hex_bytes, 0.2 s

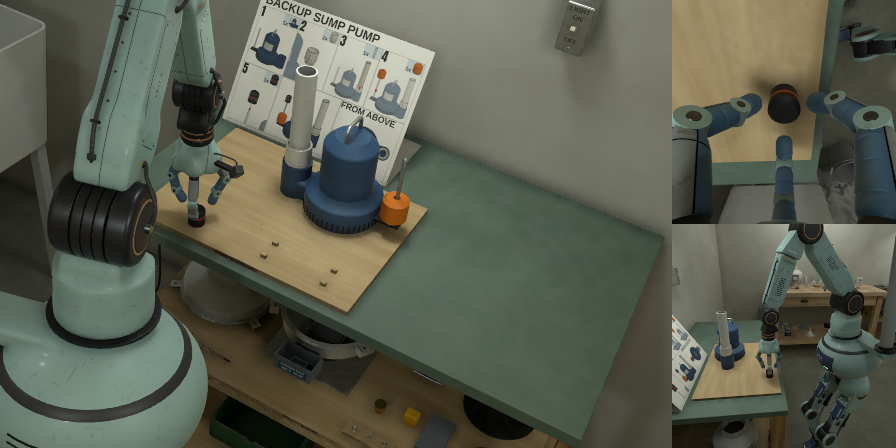R -146 1095 1315, 0 100 -1, -87 0 -49, 48, tips 0 -32 146, 28 16 147, -28 16 147. Base. Camera 1157, 7 65 76, 99 -11 0

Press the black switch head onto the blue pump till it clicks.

7FD8048D97FB7ED7FEB9380082A8007E37F680081A7E5800800800800
